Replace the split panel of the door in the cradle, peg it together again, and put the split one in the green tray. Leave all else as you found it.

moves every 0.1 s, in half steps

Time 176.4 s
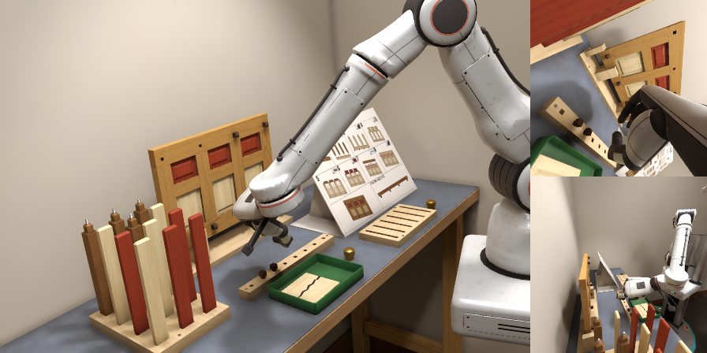C518 R492633529532579553431481570010t524545654i525589657m509561605r486557593l469556585e574515480

R502556474498484480500
R502538491498494493500
R503524500
R502512501
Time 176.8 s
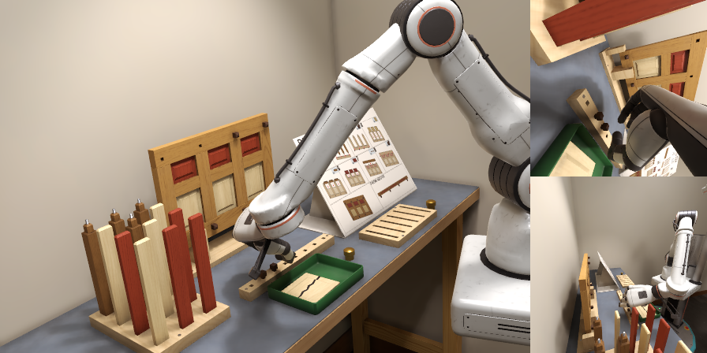C518 R492643526537575555425489565009t524545654i525589657m509561605r486557593l469556585e568519478

hold
hold
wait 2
R502508504497500500500t500502500i500497499
R502520504497502498500t501502500m500500499
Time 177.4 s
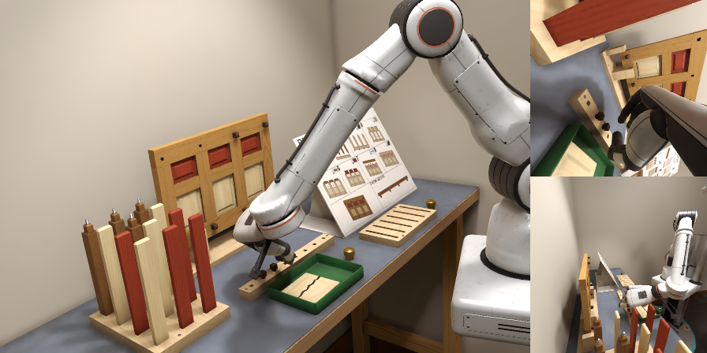C518 R492644526536576554425490565009t524545654i525589657m509561605r486557593l469556585e568519479

R502526504m500501500
R502524501i500498499
R504520501t500503499i501496498m500500497r500501497l501500497
R503512500t500503500i501497500m500500501r500500501l501500500
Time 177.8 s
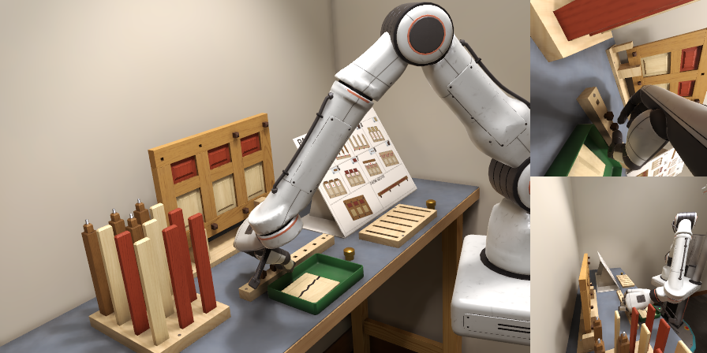C518 R492649526538576553425491566006t525547654i525586656m509562604r486557593l470556584e564522479

R502504501t499503501i500496501r500500501
Rt500503501i500497501
Rt500503500i500495500
Rt500499500i500495500
